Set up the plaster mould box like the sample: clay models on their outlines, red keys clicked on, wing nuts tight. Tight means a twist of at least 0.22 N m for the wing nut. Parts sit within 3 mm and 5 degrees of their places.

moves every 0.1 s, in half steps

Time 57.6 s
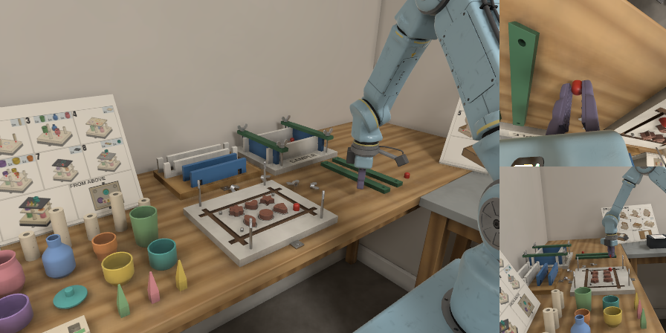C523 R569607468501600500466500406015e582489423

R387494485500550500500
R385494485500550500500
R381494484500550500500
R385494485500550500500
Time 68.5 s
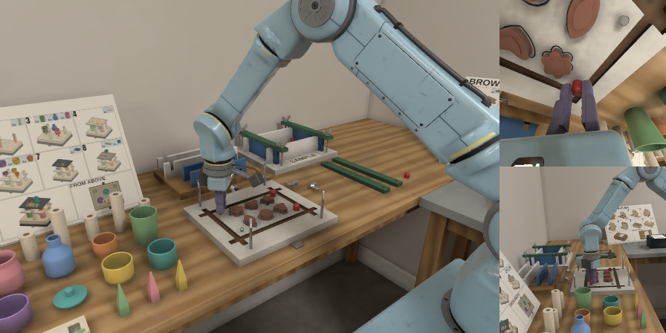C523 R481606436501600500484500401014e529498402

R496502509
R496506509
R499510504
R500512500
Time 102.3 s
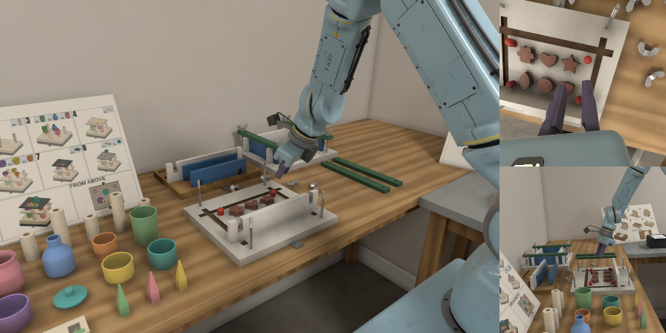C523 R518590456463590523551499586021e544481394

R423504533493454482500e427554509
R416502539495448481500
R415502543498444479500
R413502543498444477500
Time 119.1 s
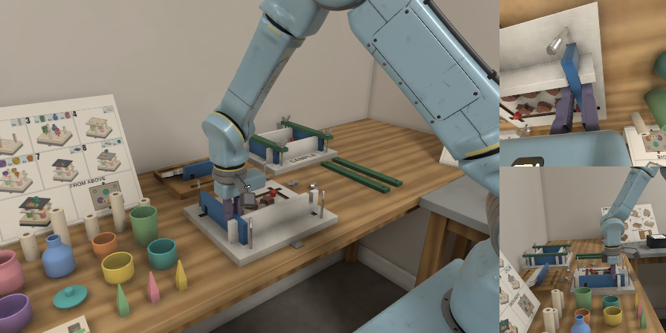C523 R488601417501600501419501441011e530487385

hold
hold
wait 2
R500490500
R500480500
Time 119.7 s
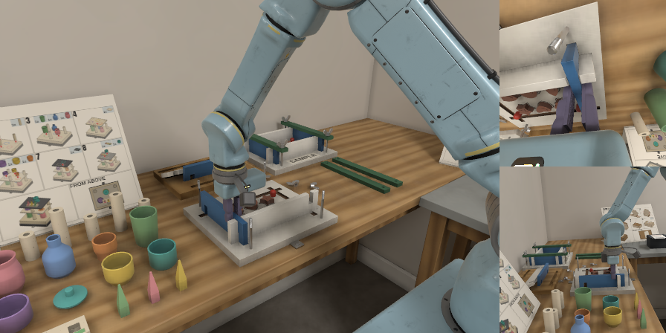C523 R488600417501600501419501441011e530486385

R500470500
R500464500
R498456500
R500454500
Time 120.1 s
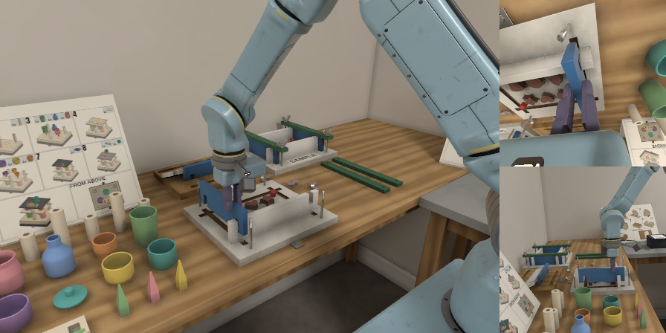C523 R488593417501600501419501441011e534483382

R500458500
R500466500
R500480500
hold
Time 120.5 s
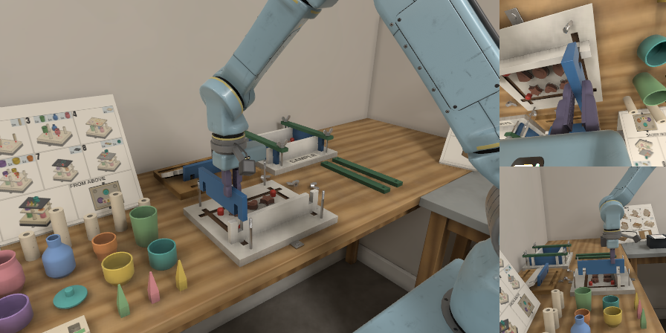C523 R488585417501600501419501441011e537480380

hold
hold
R480500486
R459500470
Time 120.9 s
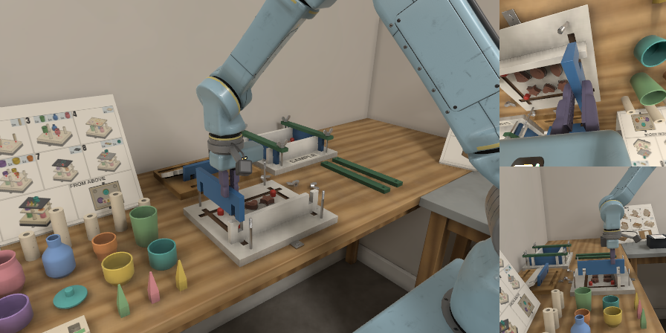C523 R487585416500600501419501441011e537480380

R444508459500500500500
R442520459
R461548470
R484570489
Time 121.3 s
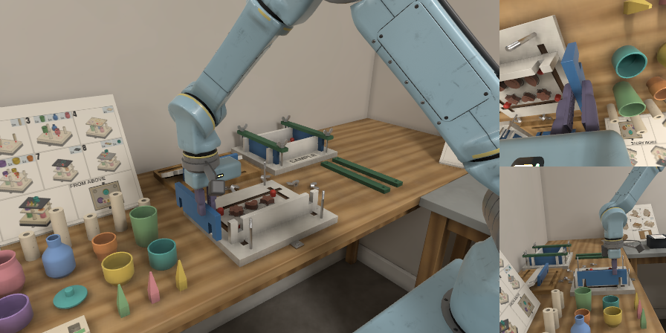C523 R475593407501600501419501441011e529485377

R498570500500500502500
R502556500
R502538500
R500518500
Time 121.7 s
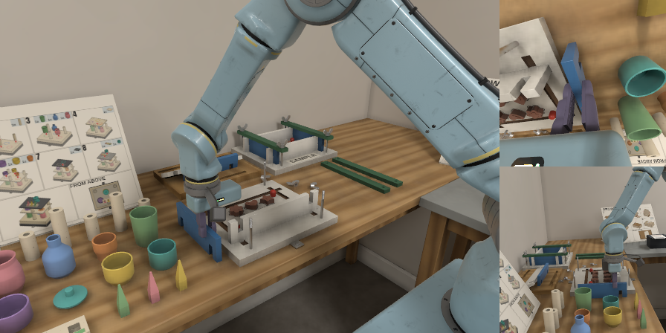C523 R475603408500600500419500441011e523491380

R500506500
hold
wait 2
R500502500500500500510
R500502500500500500508
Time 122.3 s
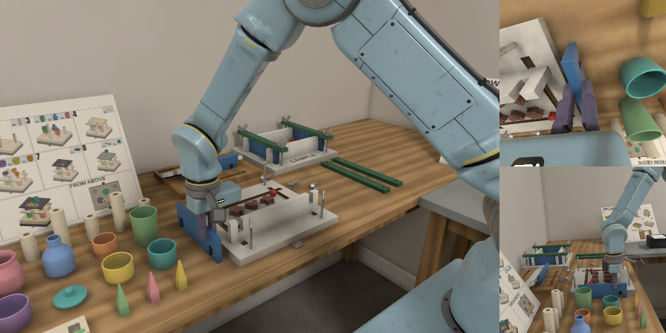C523 R475604408500600500419500441011e523491380

hold
hold
R500492500
R498482498
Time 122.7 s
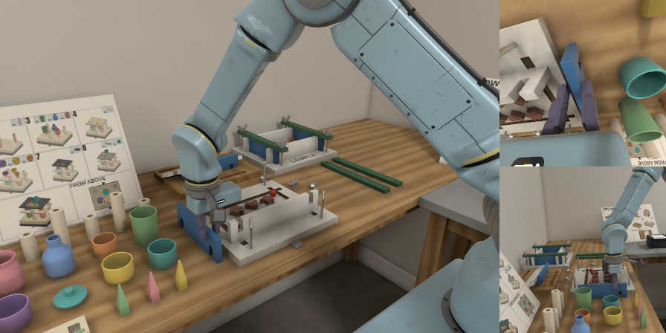C523 R475603408500600500419500441019e523491380

R496464499
R495448503
R484452532505500505500
R464478573516500511500
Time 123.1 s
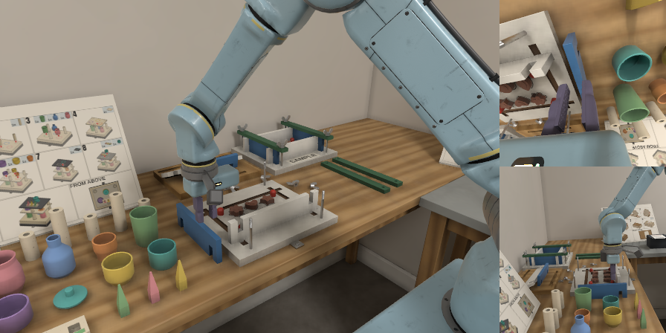C523 R474594410498600502419500441019e526487379

R448496604522502514500
R444502608521502516500
R445502612523500518500
R445504610523500516500
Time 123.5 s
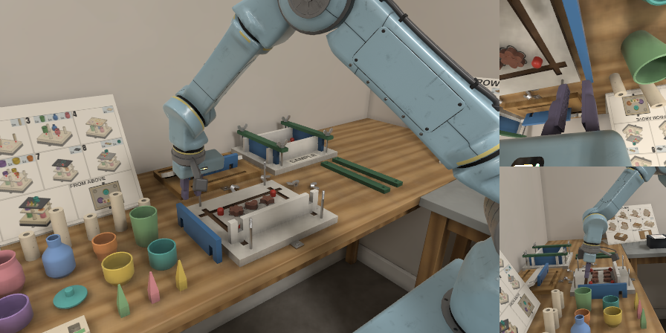C523 R463593430489598516419500442019e522495385

R445502610523502516500
R445502612523502518500
R445502614525502519500
R445502612525500519500
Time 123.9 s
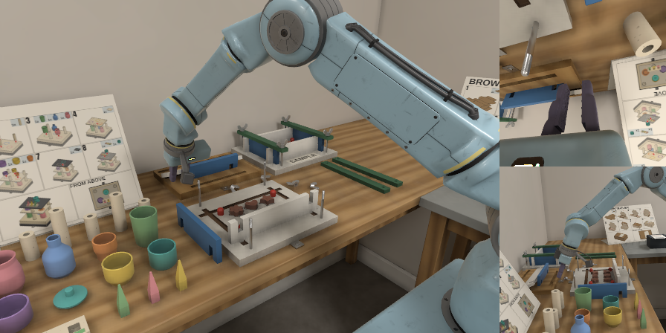C523 R450594458476590535418500442019e516506394

R446500608523500516500
R447500610523502516500
R453506591519502516500
R471516560512500510500
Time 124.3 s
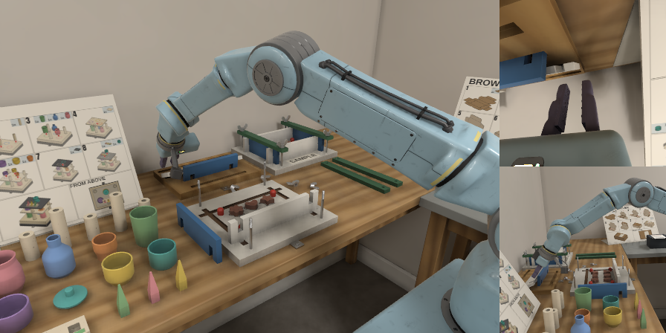C523 R439594480466580549418500443019e512522403

R484516534509500506500
R494510513
hold
hold
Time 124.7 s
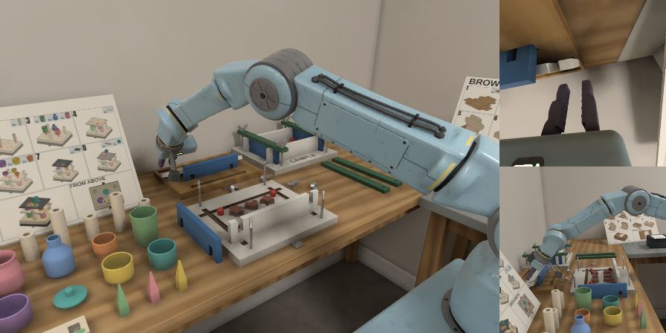C523 R437596484464577552418500443019e511527405

hold
R504510499502500502500
R508520499504500503500
R506524501504500503500
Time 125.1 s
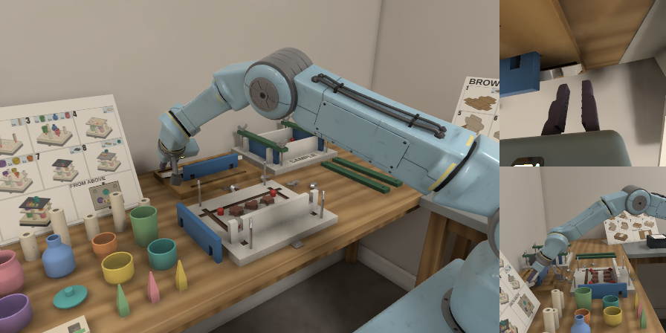C523 R438599484463576553418500443019e511527405

R502520500
R500518500
R500520500
R500520500
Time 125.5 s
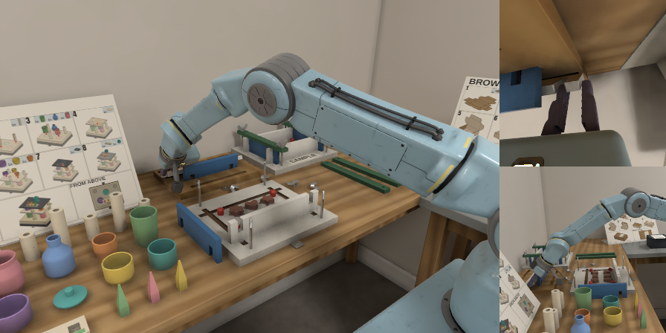C523 R438603484463576553418500443019e510529405

R500516500
R500508500
hold
R500500500500500500481
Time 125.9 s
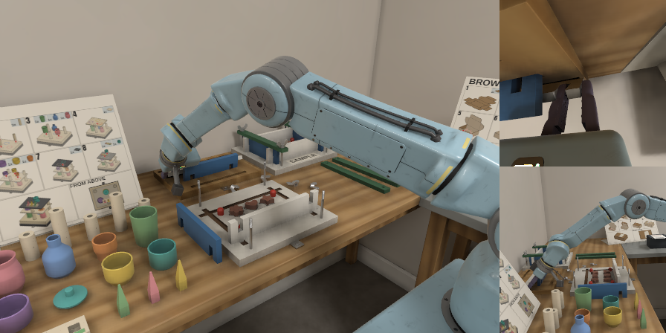C523 R438605484463576554418500443019e510531405

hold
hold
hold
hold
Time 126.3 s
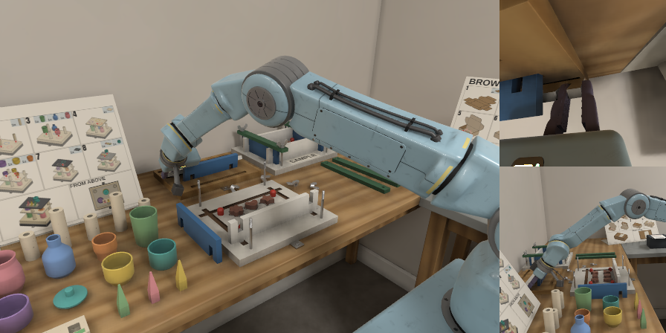C523 R438605484463576553418500443016e510531405

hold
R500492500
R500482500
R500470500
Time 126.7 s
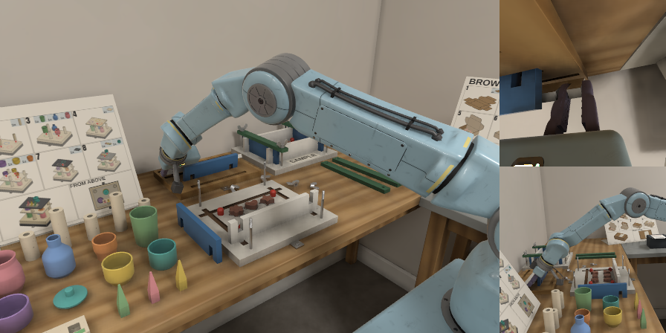C523 R438602484462576553418500443016e510529405

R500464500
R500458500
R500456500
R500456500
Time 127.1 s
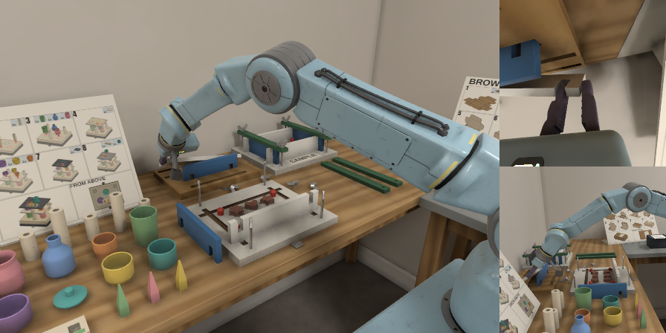C523 R438593484462576553418500443020e512524404

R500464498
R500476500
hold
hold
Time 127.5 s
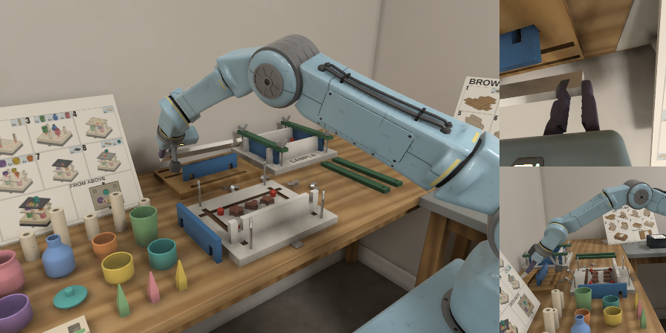C523 R438589484462576553418500443017e513522404

hold
hold
R506484491497498495500
R515468476490498490500
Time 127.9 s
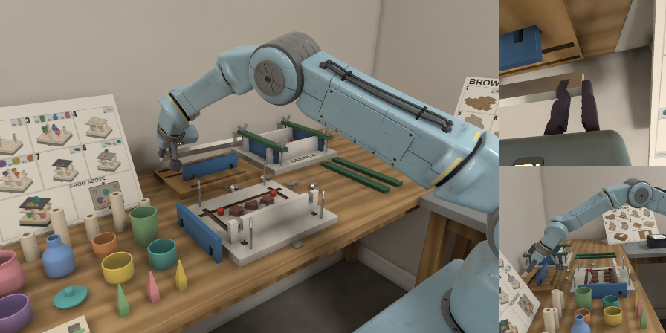C523 R439587483464578551418500442016e513521404

R534458449477500482500
R551460422464500473500
R560456407457498468500
R562456404456498465500
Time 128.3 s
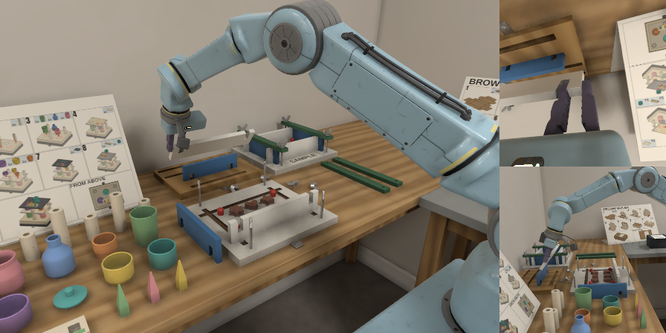C523 R448579468478592532418500442016e518509400

R563466402454498465500
R566478396452498465500
R562512404454498465500
R557544413459498468500
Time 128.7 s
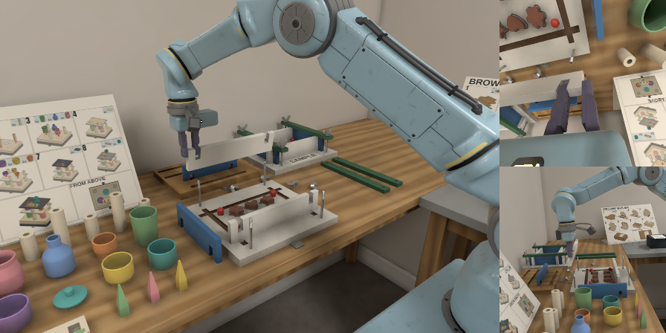C523 R462575447502600498419500442016e522502398

R542576439470498476500
R527592462481498484500
R513582482
R505554493
